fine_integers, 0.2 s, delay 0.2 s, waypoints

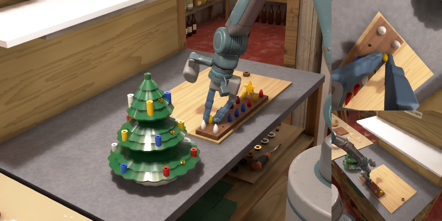R 475 52 37, 20 16 -97, 74 62 25, 13. Camera -447 891 690, 72 -53 -45, -61 -79 -6
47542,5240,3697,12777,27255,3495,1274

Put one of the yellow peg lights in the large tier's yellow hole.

47634,5895,5782,12772,27243,3511,955
